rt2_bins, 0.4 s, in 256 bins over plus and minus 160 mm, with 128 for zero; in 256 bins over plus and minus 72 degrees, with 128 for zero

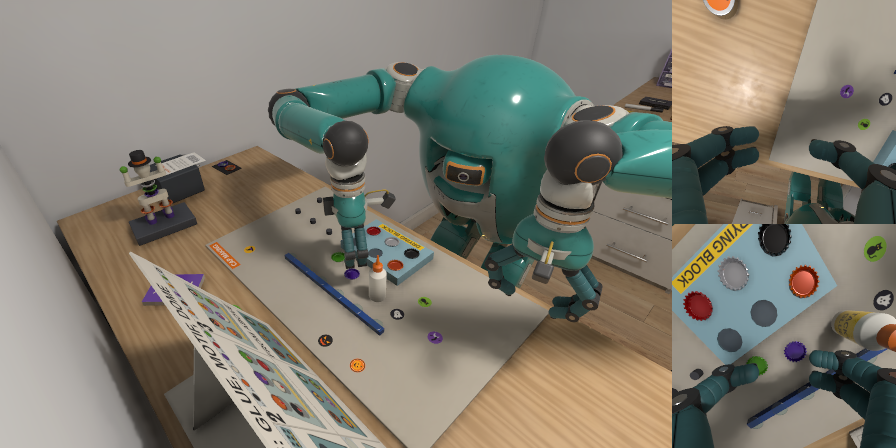R 487 -1 53, -1 0 -100, 55 83 -1, 48, tips 0 -33 130, 12 32 131, -12 32 131. L 427 319 118, 0 1 -100, 24 -97 -1, 48, tips 0 33 130, 12 -32 131, -12 -32 131. Base. Camera 880 442 557, -51 -63 -59, -75 66 -5

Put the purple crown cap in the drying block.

0 135 135 113 127 128 124 158 128 128 128 128 128 128 128 128 128 128 128 128 128 128 128 157 128 128 128 128 128 128 128 128 128 128 128 128
